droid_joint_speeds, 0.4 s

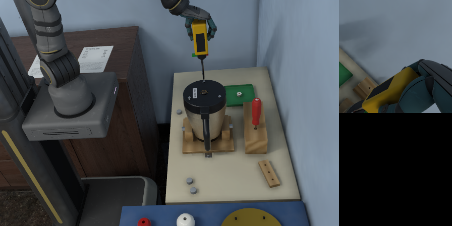R joints 45 2 49 100 -3 41 5, 520 38 379, 2 2 -100, 100 1 2, 36, tips 12 12 104, 18 60 105, 4 61 105. Torso joints 527. Base. Camera 550 -928 952, -13 73 -67, 99 6 -13

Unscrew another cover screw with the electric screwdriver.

[0.00, 0.01, -0.01, 0.04, -0.01, -0.05, 0.00, 0.74, 0.000, 0.000, 0.000, 0.000, 0.000, 0.000, 0.000, 0.000, 0.000, 0.000, 0.000, 0.000, 0.000]
